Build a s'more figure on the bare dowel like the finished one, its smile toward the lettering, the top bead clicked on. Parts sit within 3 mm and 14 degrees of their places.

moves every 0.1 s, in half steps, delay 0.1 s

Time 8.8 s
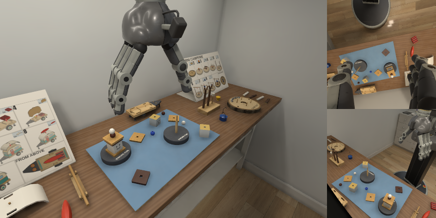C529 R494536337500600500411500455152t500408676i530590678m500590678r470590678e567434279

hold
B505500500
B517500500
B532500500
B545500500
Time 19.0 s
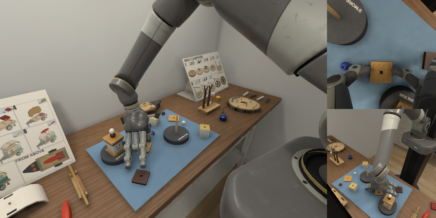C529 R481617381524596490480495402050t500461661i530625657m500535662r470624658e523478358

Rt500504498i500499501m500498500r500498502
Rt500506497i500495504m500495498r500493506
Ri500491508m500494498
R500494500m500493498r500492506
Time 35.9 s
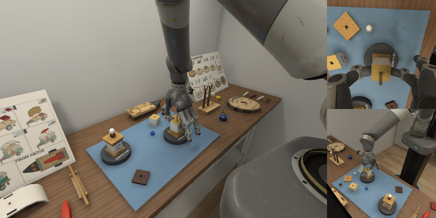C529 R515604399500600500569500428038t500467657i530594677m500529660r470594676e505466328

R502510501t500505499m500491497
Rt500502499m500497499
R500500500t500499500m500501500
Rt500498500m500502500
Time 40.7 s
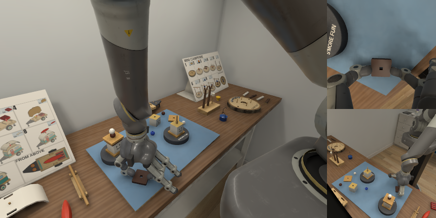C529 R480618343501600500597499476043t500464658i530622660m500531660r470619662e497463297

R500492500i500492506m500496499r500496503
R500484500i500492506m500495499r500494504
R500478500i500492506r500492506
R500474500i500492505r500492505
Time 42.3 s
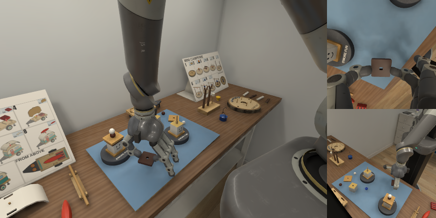C529 R487604354500600500595500468043t500465658i530595676m500531660r470595676e505456297

R550452582500526500500
R552454583500528500500
R553454584501530498500
R552456583501528498500
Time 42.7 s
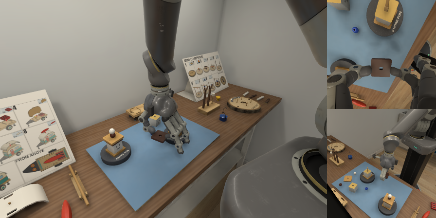C529 R498593372500600500586500449043t500465658i530594676m500531660r470595676e509453303

R552458583500528500500
R552460586500526500500
R551470580500522500500
R544484570500516500500
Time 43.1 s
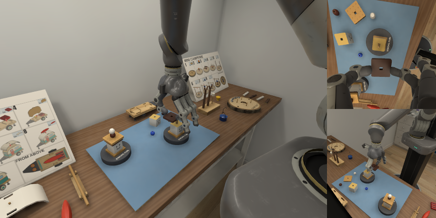C529 R509584390500600500574500432043t500465658i530594676m500531660r470595676e511453311

R530504551501512498500
R514522522
R500526503
hold
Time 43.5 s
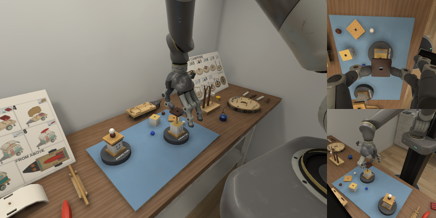C529 R515586399500600499568499427043t500465658i530594676m500531660r470595676e510457320

R501502498
hold
R500500500
R500502503
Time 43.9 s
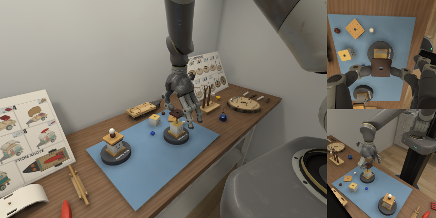C529 R515587399500600500569500427043t500465658i530594676m500531660r470595676e509458320

R499504504
R499508504
R500510503
R500514500
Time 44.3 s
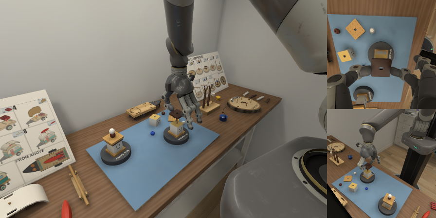C529 R515588399500600500568500427043t500465658i530594676m500531660r470595676e509459321

R500516500
R500520500
R500524500
R500526500
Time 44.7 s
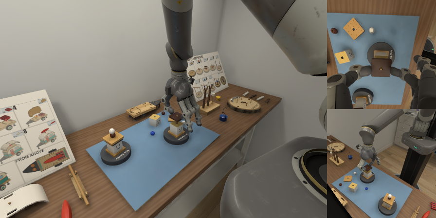C529 R515592399500600500569500427043t500465658i530594676m500531660r470595676e508461323

R500524500
R500522500
R500518500
R500512500
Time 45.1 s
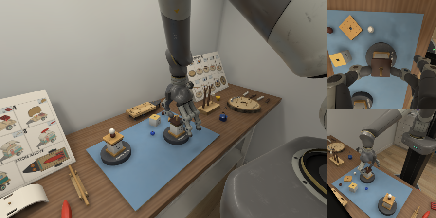C529 R515598399501600500569499427043t500465658i530594676m500531660r470595676e506463325

R501510498
R501506498t500502499m500497499
R500502500t500499500m500499500
Rt500499502m500502500
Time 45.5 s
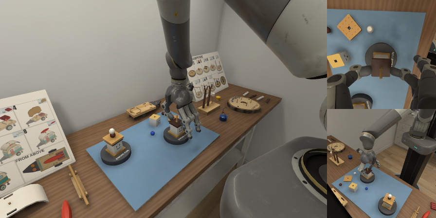C529 R515599399500600500569500427043t500464658i530594676m500531660r470595676e506464326

hold
Rt500499501i500506498m500504501r500505497
Ri500515492r500516491
Ri500517491r500517491
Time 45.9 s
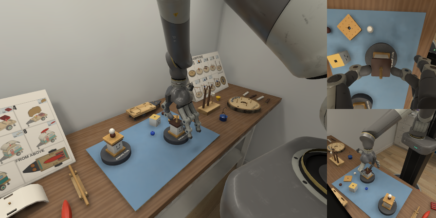C529 R515599399500600500569500427047t500463659i530597675m500533660r470597675e506465326

Ri500516490r500516490
Ri500514490m500501500r500514490
Ri500513491r500512491
Ri500510493r500509493
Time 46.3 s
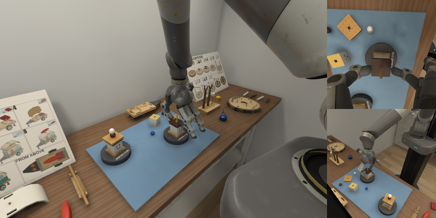C529 R515599399500600500569500427048t500463659i530616663m500535661r470618663e506465326

R500490503500498500500t500497504i500506495m500503504
R501474506500494500500r500502498
R502470526500486500500t500498503m500502503
R500482559500474500500t500499501
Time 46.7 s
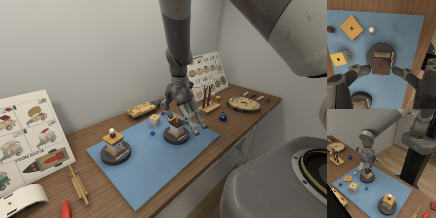C529 R515596400500600500571500430054t500461662i530621660m500538664r470624657e507463325

R500500583499462502500i500503497
R499516595499450502500i500503497
R502524597500446500500i500503497
R502532594502448501500i500503497
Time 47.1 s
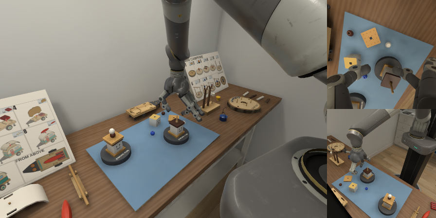C529 R515597419500600499590499456054t500460663i530619662m500538665r470625657e510468337

R500540583502454501500i500506494
R500546566502464501500
R499544543502476501500
R499538519502488501500
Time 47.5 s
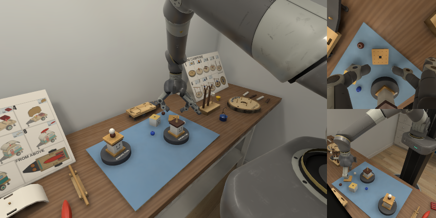C529 R515606436501600499599499486054t500460663i530618662m500538665r470625657e514480353

R499526502503496502500
hold
R500500500
R500500500500500500500
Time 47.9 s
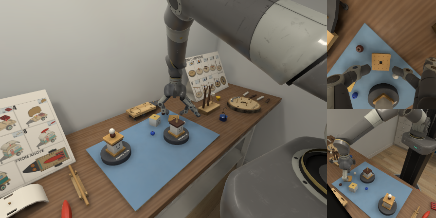C529 R515610437500600500599500490054t500460663i530619662m500538665r470625657e515484356

R500500500
hold
R500506500
R499518502
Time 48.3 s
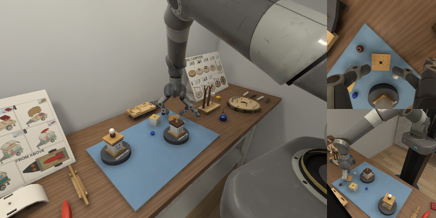C529 R515610437500600500599500490054t500460663i530619662m500538665r470625657e515484356

R499526502
R499528502
R500526500t500501500m500498500
R500522500t500503499i500504497m500494499r500496503
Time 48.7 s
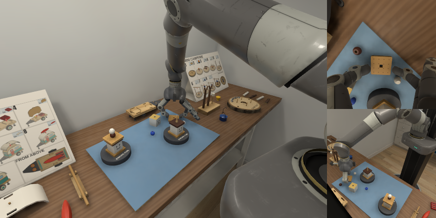C529 R514616437500600500599500490054t500460663i530619662m500538665r470625657e515487358

R500512500t500501500i500506495m500498500r500500501
Rt500502499i500504497m500496499r500498502
Rt500503499i500498501m500496499r500495504
R500504500i500494505r500492506
